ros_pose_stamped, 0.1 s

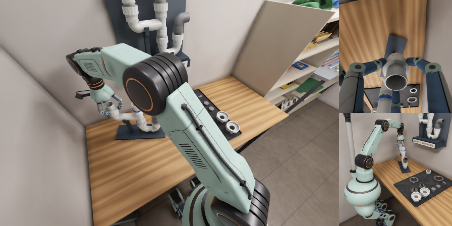R 538 253 245, -1 0 -100, 77 -64 0, 51, tips 0 -31 146, 29 18 146, -30 19 146. Base. Camera 41 174 708, 56 -30 -78, -47 -88 0
pose: {position: {x: 0.5380, y: 0.2526, z: 0.2454}, orientation: {x: -0.905, y: -0.424, z: 0.003, w: 0.001}}
gripper: {position: 0.0508}
thumb: {thumb_x: 0.0000, thumb_y: -0.0311, thumb_z: 0.1458}
index: {index_x: 0.0292, index_y: 0.0176, index_z: 0.1458}
middle: {middle_x: -0.0298, middle_y: 0.0185, middle_z: 0.1456}
base: {forward: 0.0000, left: 0.0000, turn_left: 0.000}

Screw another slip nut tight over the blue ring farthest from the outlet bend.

pose: {position: {x: 0.5392, y: 0.2531, z: 0.2434}, orientation: {x: -0.984, y: -0.176, z: 0.004, w: 0.000}}
gripper: {position: 0.0362}
thumb: {thumb_x: 0.0000, thumb_y: 0.0012, thumb_z: 0.1306}
index: {index_x: -0.0147, index_y: -0.0044, index_z: 0.1168}
middle: {middle_x: 0.0133, middle_y: -0.0034, middle_z: 0.1175}
base: {forward: 0.0001, left: 0.0000, turn_left: 0.000}
